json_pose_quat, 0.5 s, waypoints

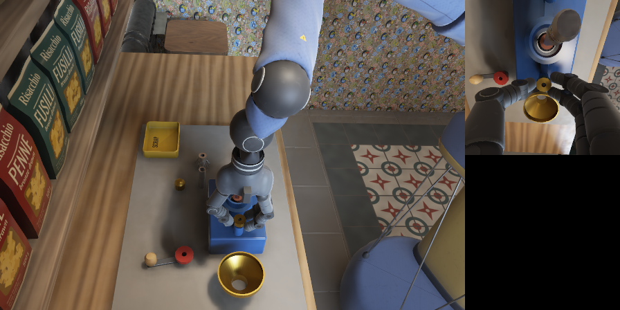R 816 -89 135, 1 0 -100, -95 30 0, 22, tips 0 -23 175, 15 22 177, -15 21 176. Camera 1049 344 843, -29 -63 -72, -93 36 7
{"arm": {"position": [0.816, -0.089, 0.135], "rotation": [0.003, -0.591, 0.806, -0.001], "gripper": 0.022, "thumb": [0.000, -0.023, 0.175], "index": [0.015, 0.022, 0.177], "middle": [-0.015, 0.021, 0.176]}}

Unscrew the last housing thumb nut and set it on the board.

{"arm": {"position": [0.815, -0.091, 0.134], "rotation": [0.003, -0.134, 0.991, 0.000], "gripper": 0.023, "thumb": [0.000, -0.025, 0.176], "index": [0.015, 0.020, 0.178], "middle": [-0.015, 0.020, 0.178]}}
